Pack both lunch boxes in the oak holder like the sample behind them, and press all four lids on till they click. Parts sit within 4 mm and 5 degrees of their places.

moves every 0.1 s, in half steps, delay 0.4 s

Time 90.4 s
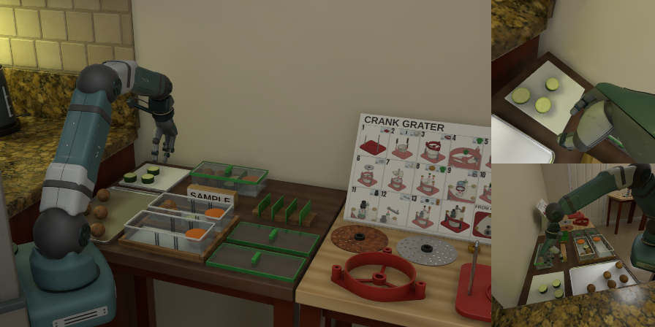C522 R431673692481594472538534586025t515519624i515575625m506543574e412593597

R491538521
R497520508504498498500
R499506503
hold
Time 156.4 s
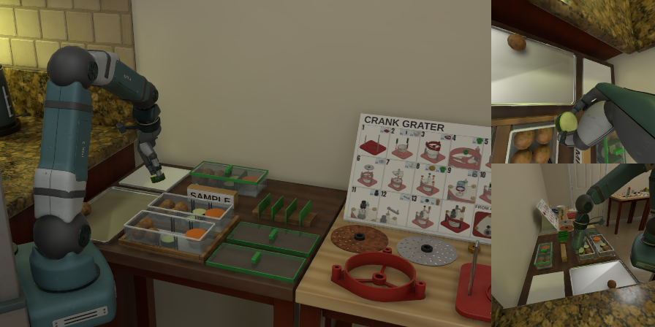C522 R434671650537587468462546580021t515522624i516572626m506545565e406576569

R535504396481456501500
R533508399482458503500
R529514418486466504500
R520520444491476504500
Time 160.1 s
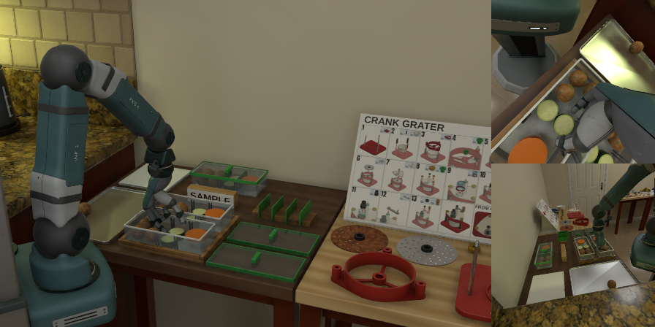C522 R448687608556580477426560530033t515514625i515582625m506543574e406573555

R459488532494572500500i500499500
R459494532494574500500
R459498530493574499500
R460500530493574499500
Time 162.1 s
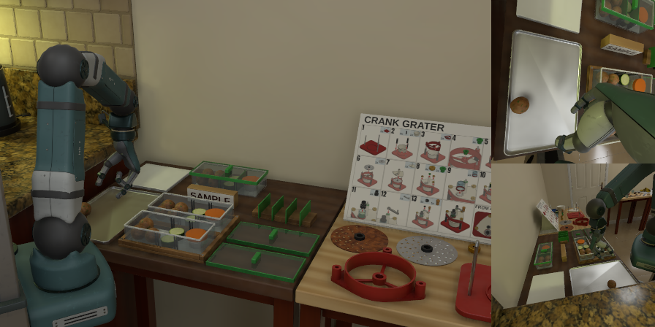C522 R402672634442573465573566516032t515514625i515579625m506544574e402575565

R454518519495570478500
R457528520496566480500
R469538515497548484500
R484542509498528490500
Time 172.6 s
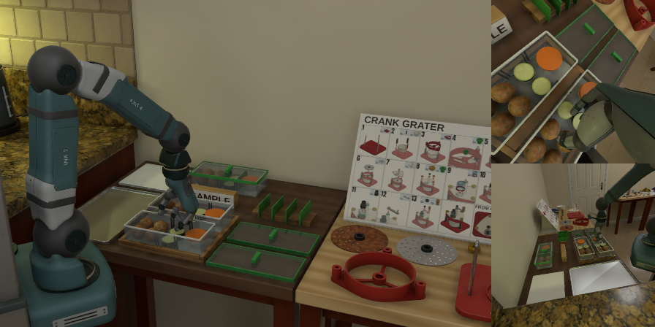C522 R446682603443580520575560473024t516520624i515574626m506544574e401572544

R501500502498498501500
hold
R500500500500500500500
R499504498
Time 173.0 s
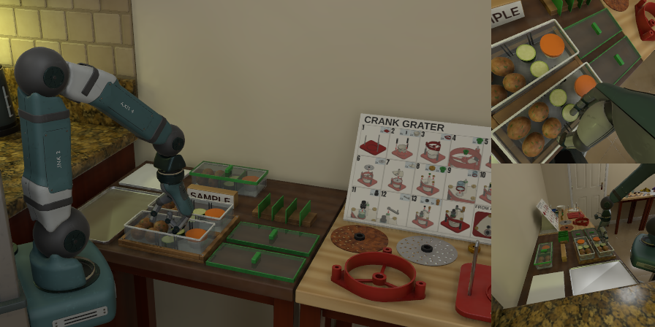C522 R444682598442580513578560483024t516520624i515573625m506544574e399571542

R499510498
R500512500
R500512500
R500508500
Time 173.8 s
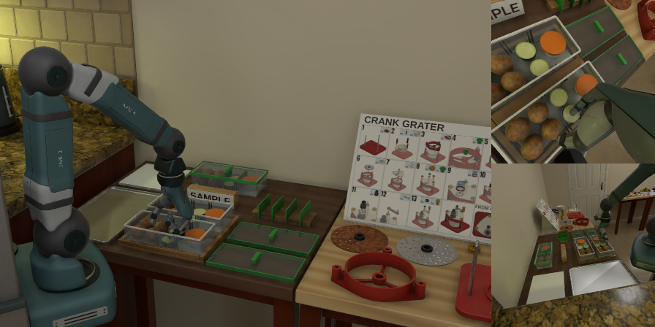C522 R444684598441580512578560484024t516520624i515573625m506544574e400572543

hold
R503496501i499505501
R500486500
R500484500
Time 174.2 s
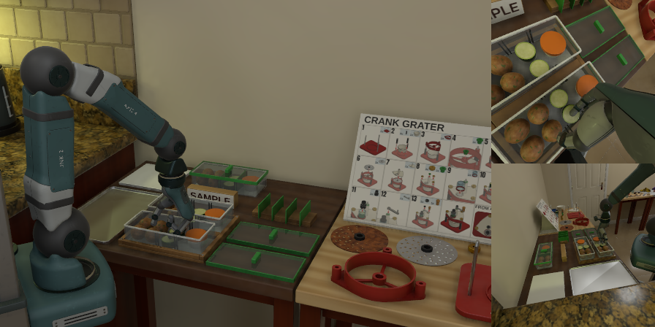C522 R444685598441580512578560484023t516520624i515571625m506544574e401572544

R500490500i501500500
Ri501498499
hold
Ri500499500
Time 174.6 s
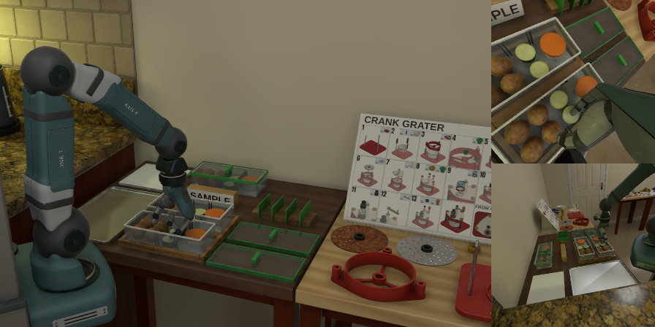C522 R444683598441580513578560484025t516520624i515576626m506544574e400572543

R501500508500506500500
R508500525500518500500
R514502538500528500500
R516502548500532500500
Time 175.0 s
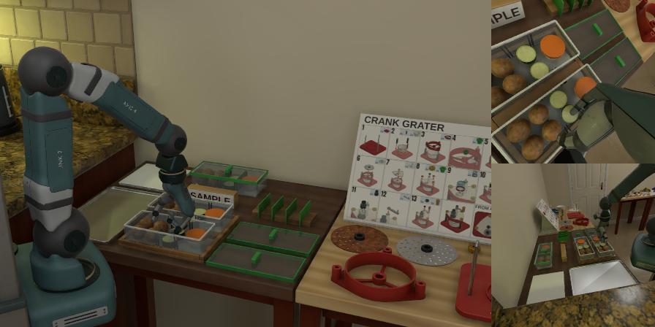C522 R445682598441580512578560484024t516520624i516574625m506544574e400572543

R513508540500528500500
R507514521
R505514507
R504506500500502500500
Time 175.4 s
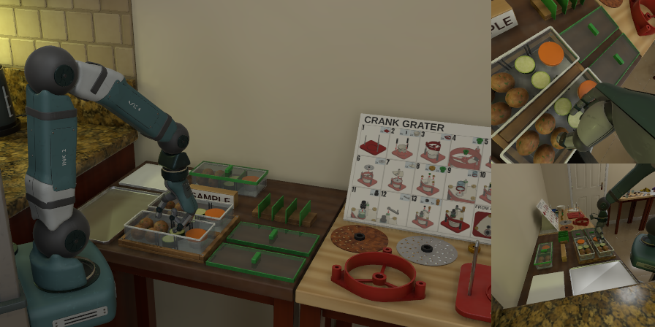C522 R447683604443580521575560472024t516520624i515574625m506544574e402572545

R506502498t499500500
R506502498500500500500i499503500
R504502498
Ri499504500
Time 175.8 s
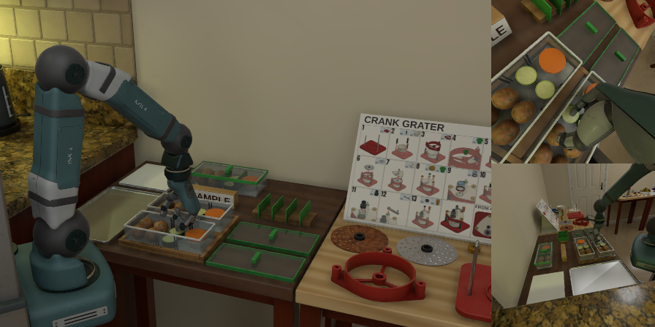C522 R448685609446580526572560465023t516520624i516571625m506544574e406572550

R500496500i499505501
R500486500
R500484500i500505501
Ri501500500
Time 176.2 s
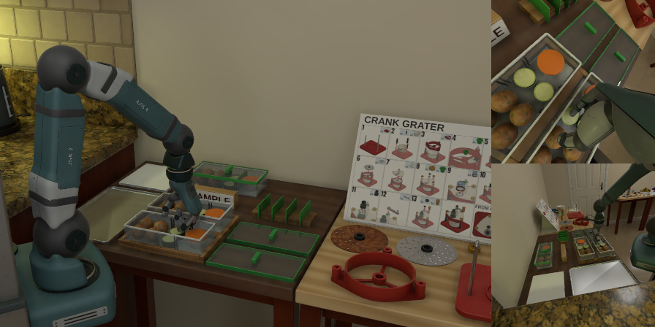C522 R449685609446580526572560465023t515520624i515571625m506544574e407572550

hold
Ri500498499
Ri500498500
R502500499500510500500
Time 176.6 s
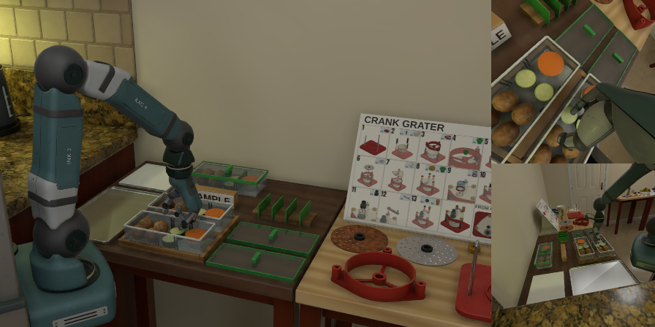C522 R449683609446580526572560465025t515520624i515576626m506544575e406572549

R502500499500526500500
R502500499500544500500
R502500499500556500500
R503500501500564500500
R501500502500566500500
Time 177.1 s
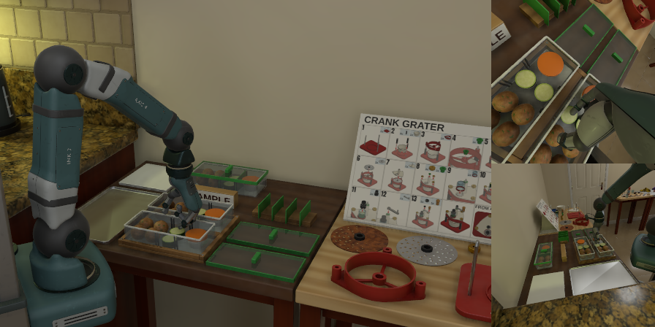C522 R450683609447580529570560461024t515519624i515574626m506544574e405572549

R501500502500566500500
R501500502500564500500
R502500504500564500500
R502500504500566500500
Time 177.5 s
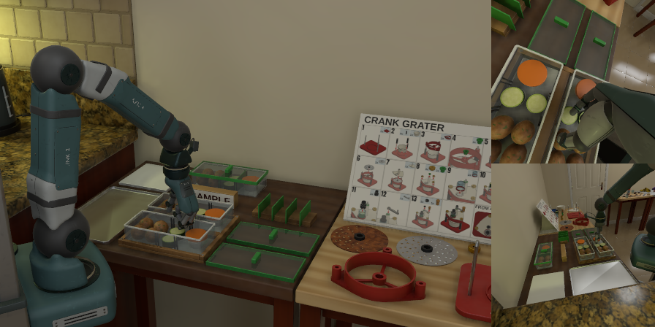C522 R450683609461580546552560439024t515519624i515574626m506544574e404572548

R502502504500560500500
R502504504500550500500
R501506502500534500500
R500510500500516500500
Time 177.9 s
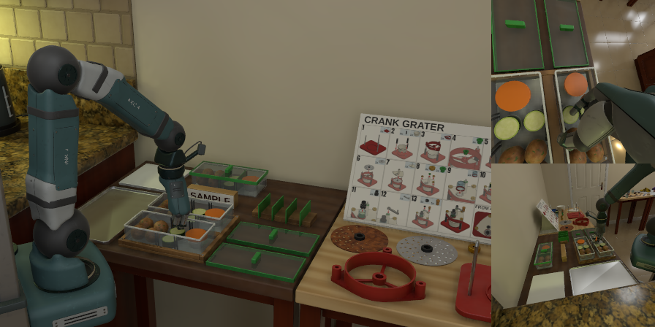C522 R452683611490580559514560421024t515519624i515574626m506544574e403572547

R500512500
R504508498
hold
R506502500500500500500i499503500
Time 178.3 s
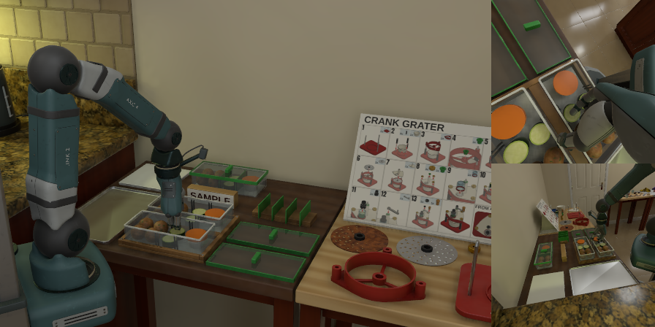C522 R453684611509580560488560421024t515519624i515574626m506544574e403572548

Ri499504500
R504500498i499505500
R502496499
R500486500i500505500
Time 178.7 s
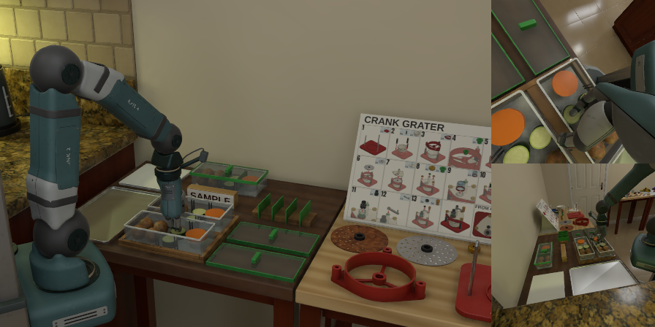C522 R453685611509580560488560421023t515519624i516571625m506544574e404572548

R500484500i500504501
Ri500500501
R500498500i500498500
hold
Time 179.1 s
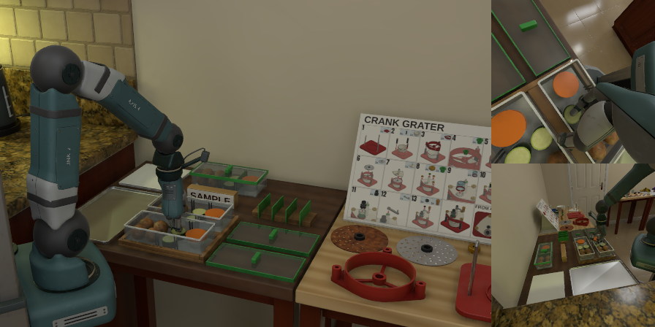C522 R454684611509580559488560421024t515520624i515574625m506544575e404572548

hold
R503484501500488500500
R503468503500474500500
R505466507500456500500
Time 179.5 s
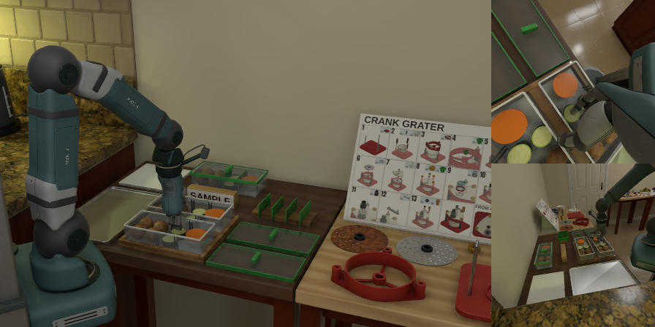C522 R454683611509580560488560421024t515519624i515574625m506544575e403572547

R508472510500440500500
R509482511500432500500
R509488511500430500500
R507492512500430500500
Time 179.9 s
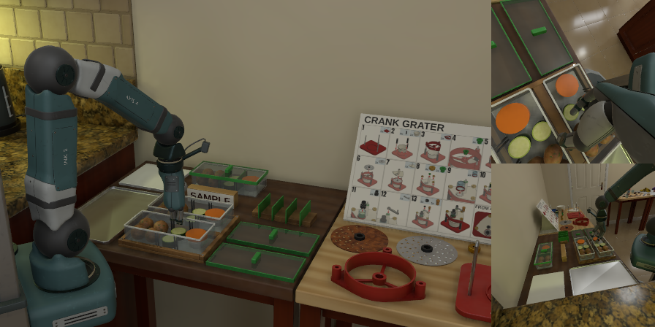C522 R454678611502580560498560420024t515519624i515574625m506544575e402572546

R508494514500430500500
R506496515500428500500
R506498515500428500500
R506500515500430500500
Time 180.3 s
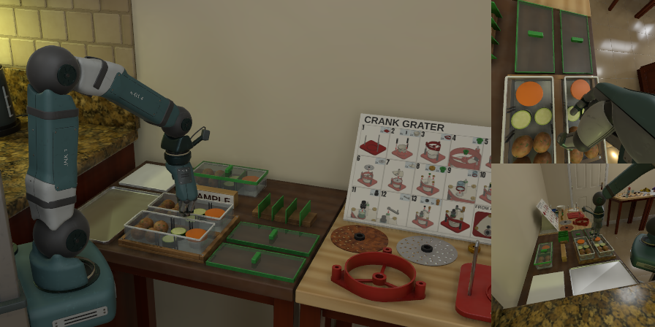C522 R455674614469580552541560431024t515519624i515574625m506544575e404572547

R505500517500430500500
R503500516500430500500
R503500516502430499500
R503500516502430499500
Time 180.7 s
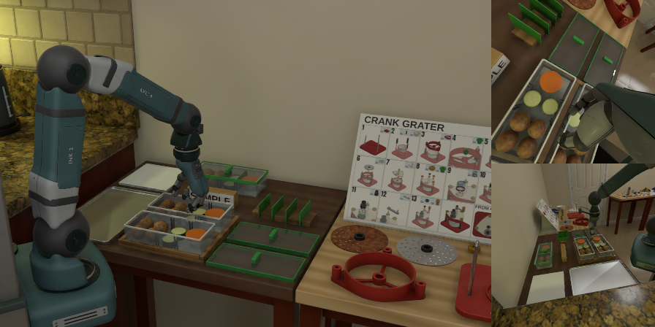C522 R455674616447580529569560460024t515519624i515574625m506544575e408573551

R503500516500430500500
R501502517500430500500
R501502517500430500500
R500506515500430500500
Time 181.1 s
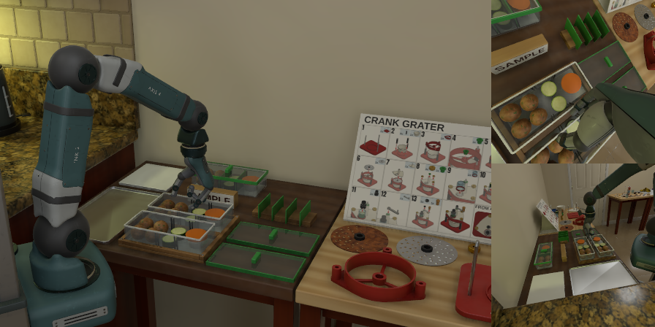C522 R455674618440580500580560500024t515519624i515574625m506544575e412574556

R499514513500434500500
R499532507500458500500
R499548503
R499546498
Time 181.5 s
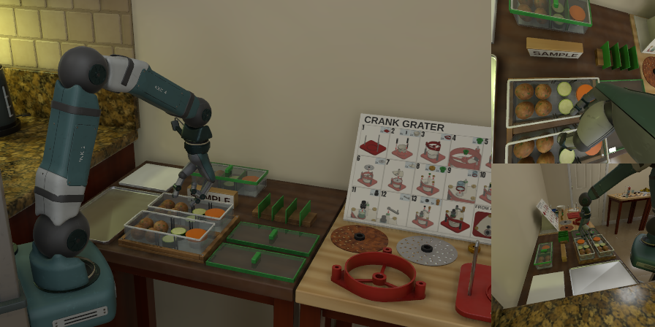C522 R456675621447580470569561539024t515519624i515574625m506544575e415575561

R500534500
R498516501
R497506503
hold
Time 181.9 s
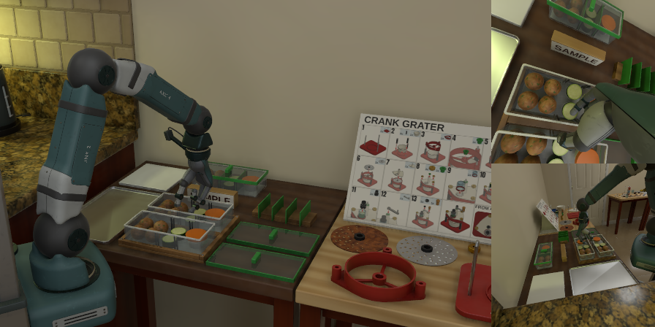C522 R456682621454579460560561551024t515519624i515574625m506544575e417577564

R497502503
Ri500503501
R498498501i500504501
R500486500
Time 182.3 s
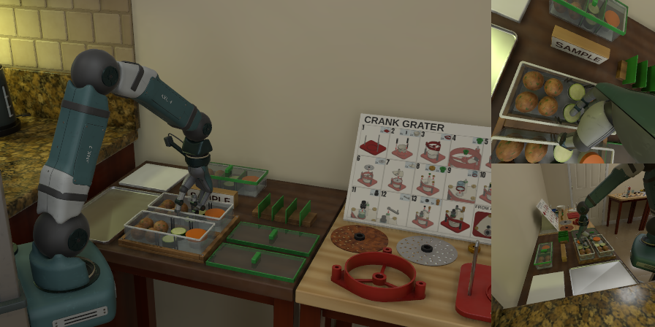C522 R456685622454580461561561551023t515519624i515572625m506544575e418578566

R504474498i500504501
R521472498i500501500
R539476499i500499499
R554486499500500500500
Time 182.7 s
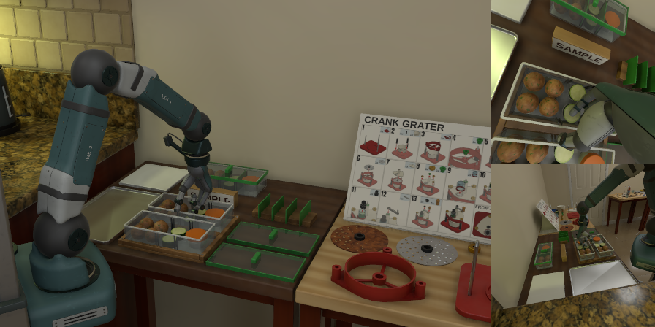C522 R455684622454580461561561551024t515519624i515574626m506544575e418577566

R558492499i500499500
R553496497
R543498499
R526498500
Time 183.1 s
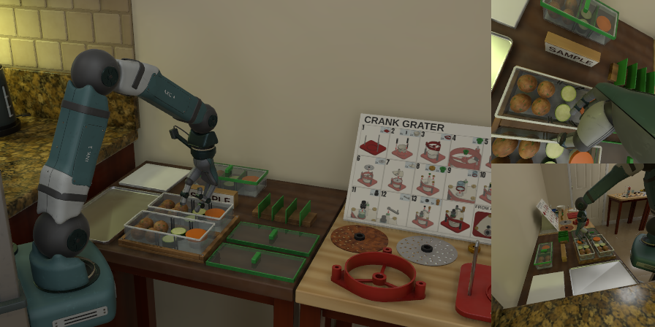C522 R463679622454580461561560551024t515519624i515574625m506544575e420578566

hold
hold
hold
R500504500
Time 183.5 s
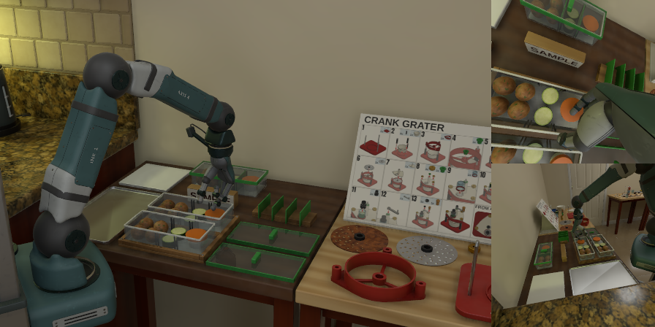C522 R472678622454580461561561551024t515519624i515574626m506544575e425580568

R502510499
R502512499
R502510499
R502506499
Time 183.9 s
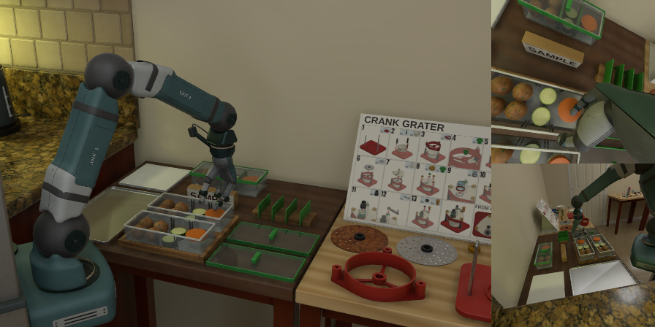C522 R472679622454580461561560551024t515519624i515574626m506544575e425580568

R501502497
R502502495
R501502493
Ri499502500
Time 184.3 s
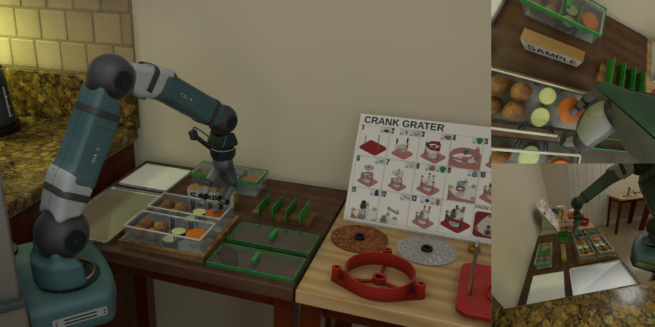C522 R472681622454580461561560551024t515519624i516573625m506544575e426581568

R499498498
R500492500
R500486500
R500482500
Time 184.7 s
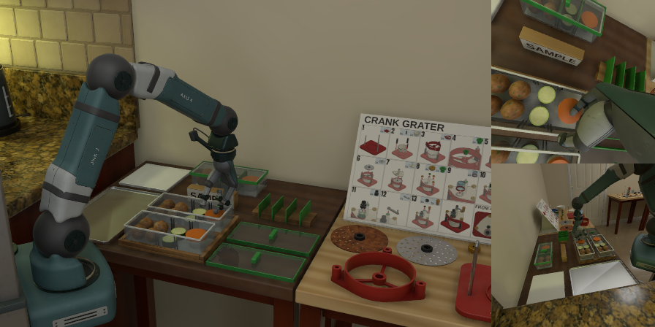C522 R472681621454580461561560551023t515519624i516572625m506544575e425580568

R500482500
R500488500i500499500
hold
hold
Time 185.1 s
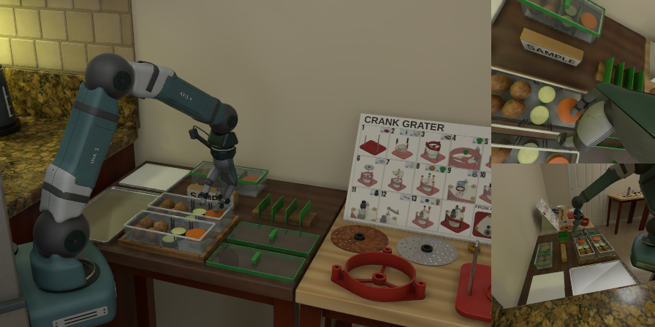C522 R472678621454580461561560551024t515519624i515574625m506544575e425580567

hold
R516486502500498500500
R536474502502496499500
R567474504501492497500
R593484509503490497500
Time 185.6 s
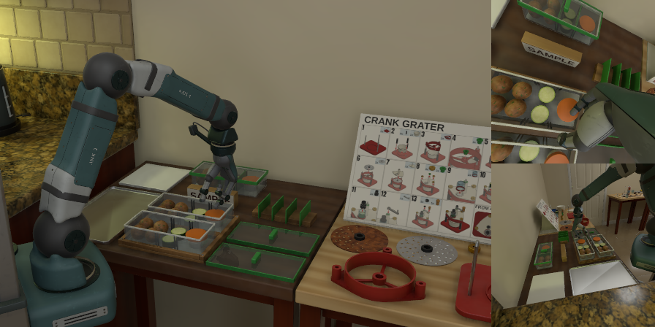C522 R472677621454580461561560551024t515519624i515574625m506544575e424580567

R609494511503488497500
R611498510501488497500
R611498510503488497500
R611500510502486495500
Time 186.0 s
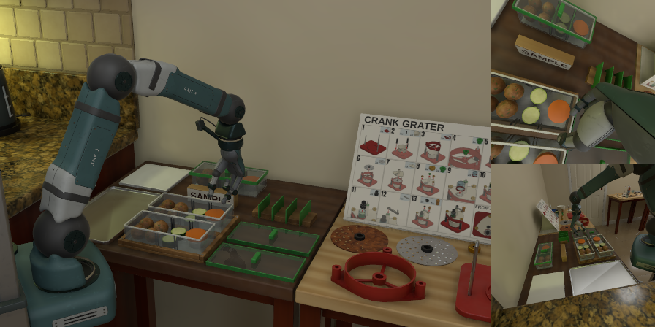C522 R480673621456580460560559554024t515519624i515574625m506544575e427581568

R611500510502486495500
R611502510502488495500
R611508510502488495500
R602516509500488496500
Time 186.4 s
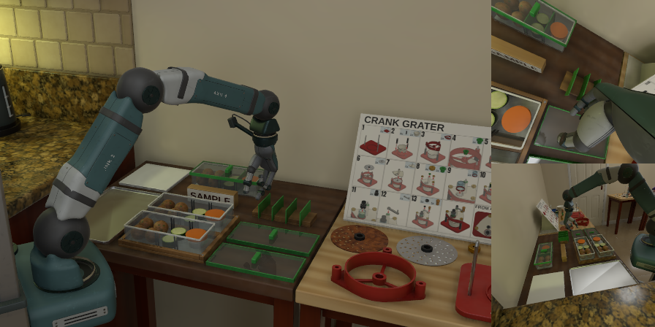C522 R503672623461582458556558559024t515519624i515574625m506544575e441590574

R577528507501492497500
R545534505501496497500
R520522500501498497500
hold
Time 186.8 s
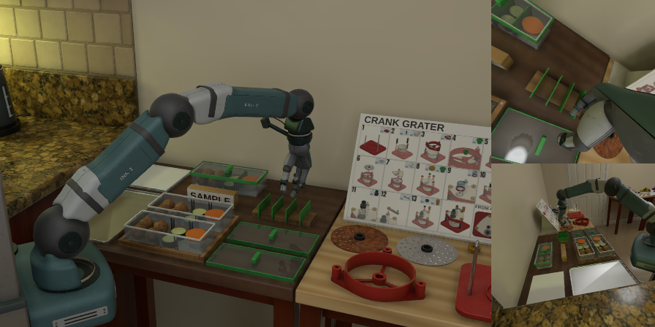C522 R530673625468583455551555566024t515519624i515574625m506544575e461614581

hold
hold
hold
Rt508506500i505496500m499494492
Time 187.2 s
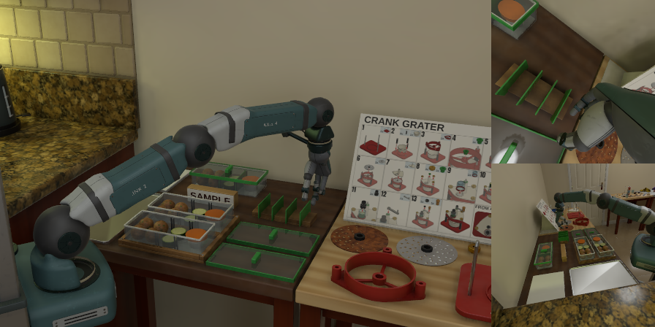C522 R538678626471584454550554567024t515519624i515574625m506544575e466624582

Rt519521499i507486500m499497490
Rt518528495i505482497m499498491
Rt515529492i502482496
Rt511518492i499483494
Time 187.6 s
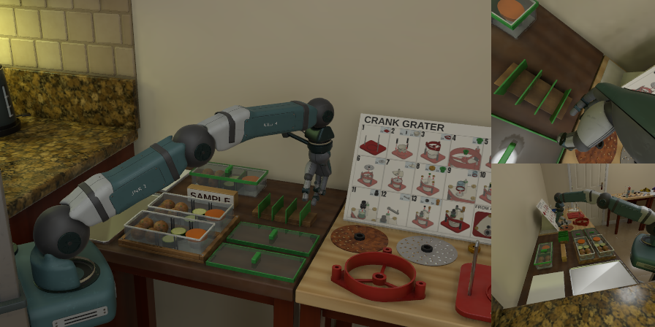C522 R538678626471584454550554568024t515520624i515574625m506544574e466624582

Rt509509495
Rt507503497i499494498
Rt507501498
Rt506501498
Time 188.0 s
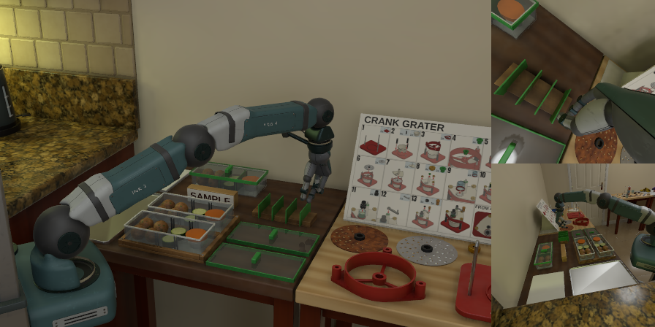C522 R538678626471584454550554568000t537551618i521551622m505540564e466624582

Rt505501498
hold
hold
R502516504
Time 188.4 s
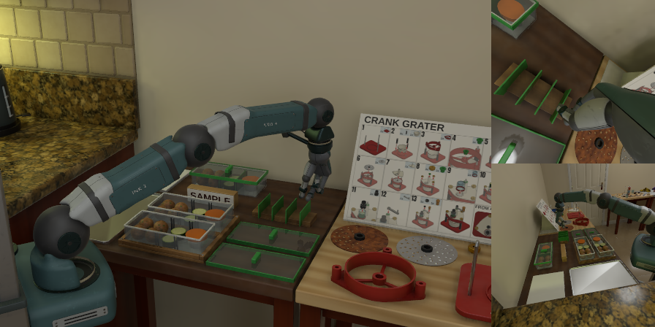C522 R538678626471584454550554568000t547554615i520545620m505540564e466624582

R502532506499498503500
R502540504
R501540502
R498532501500500500500
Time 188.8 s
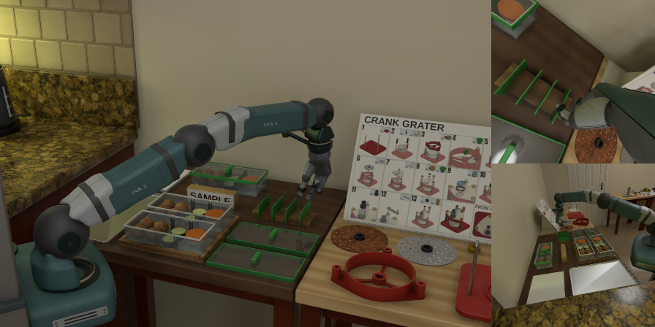C522 R538678626471584454550554568000t549555613i520545620m505540564e466624582

R496528502
R498518501
hold
R500500500
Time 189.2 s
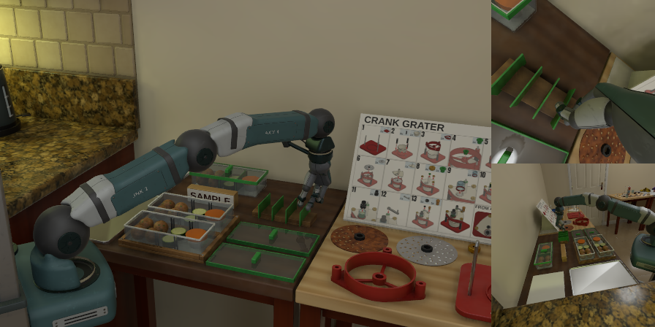C522 R538687627470583453549555568000t549555613i520545620m505540564e467627583

hold
Rt490499503
hold
Rt490499502
Rt490500501
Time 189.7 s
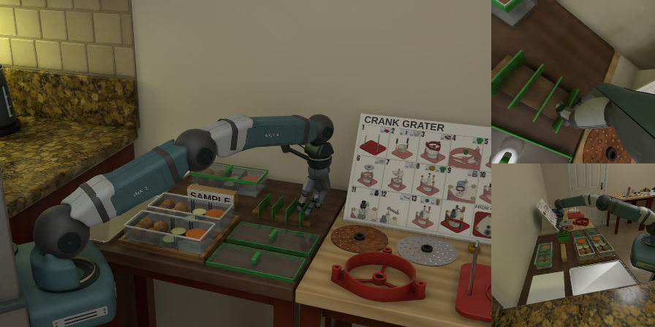C522 R538689627470583453549555568000t549555613i520545620m505540564e467627583

Rt490499502
Rt490498502i501500500
Rt490496502
Rt489496502
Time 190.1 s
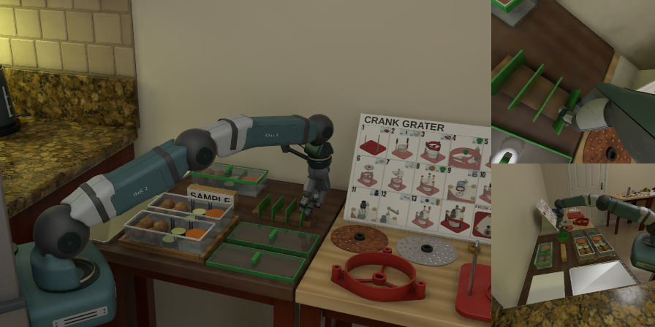C522 R538689627470583453549555568000t538554616i520545620m505540564e467627583

Rt489498502
Rt492499501
hold
hold
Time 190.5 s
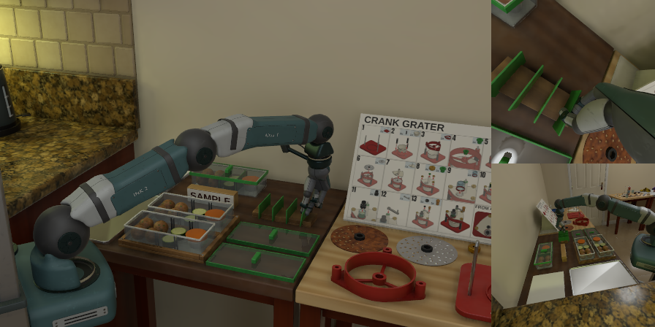C522 R538689627470583453549555568000t536552616i521545619m505540564e467627583

R500484500
R500464500
R500442500t494499501
R496432500
R474442500t494500501
R450460499
